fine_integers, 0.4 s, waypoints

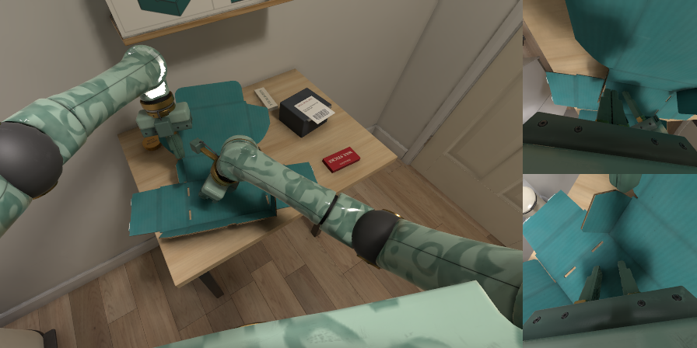R 490 66 20, 26 45 -85, 87 -49 1, 30. L 562 118 96, -24 -7 -97, 3 -100 7, 0. Base. Head -10 55. Camera 119 -13 596, 56 -10 -82, -18 -98 0
48970,6560,2028,-24079,-14225,-6851,2963,56220,11767,9596,30510,264,-3652,0,0,0,0,-1820,9655

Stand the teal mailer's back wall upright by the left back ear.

47991,4365,2701,-23254,-16392,-5659,6963,56428,11810,9545,30708,-284,-2990,500,0,8,3,-1836,9648
